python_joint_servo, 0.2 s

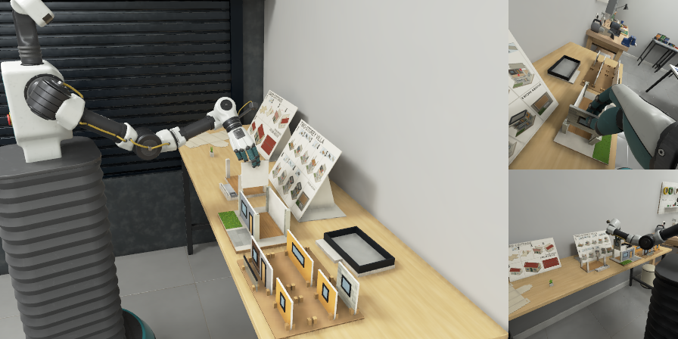R joints 50 -3 55 -45 -95 102, 630 -324 215, 32 -11 -94, -21 -98 4, 0, tips 15 39 124, 23 54 125, 6 54 125, -10 43 55, -22 42 50. Torso joints 444. Base. Camera -77 -1582 788, 45 81 -38, 87 -49 0
arm.servo_j([0.880, -0.059, 0.959, -0.792, -1.661, 1.781])
arm.gripper.move(0.000)
arm.move_thumb(0.015, 0.039, 0.124)
arm.move_index(0.023, 0.054, 0.125)
arm.move_middle(0.006, 0.054, 0.125)
arm.move_ring(-0.010, 0.043, 0.055)
arm.move_little(-0.022, 0.042, 0.050)
torso.move(0.444)
base.move(0.000, 0.000, 0.000)

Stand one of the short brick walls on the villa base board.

arm.servo_j([0.867, -0.061, 0.961, -0.798, -1.647, 1.783])
arm.move_thumb(0.017, 0.053, 0.119)
arm.move_index(0.022, 0.048, 0.123)
arm.move_middle(0.005, 0.048, 0.122)
arm.move_ring(-0.011, 0.042, 0.056)
